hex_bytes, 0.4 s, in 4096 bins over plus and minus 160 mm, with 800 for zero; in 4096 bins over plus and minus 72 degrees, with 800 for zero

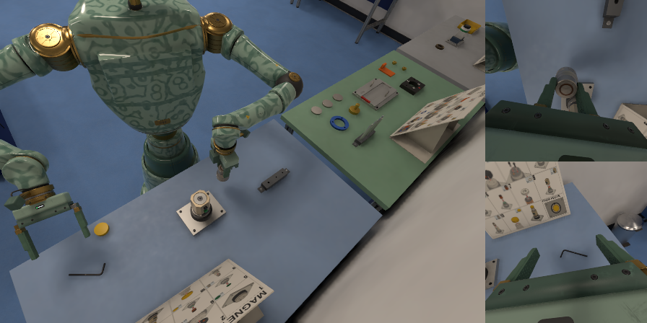R -400 696 188, 40 57 -72, -87 0 -49, 110. L 9 730 464, 0 100 -2, 47 -2 -88, 36. Base. Camera 855, 9 82 56, 99 -10 0

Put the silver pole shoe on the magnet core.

80080080080080080000A71885369A7F9800381FFF800800800
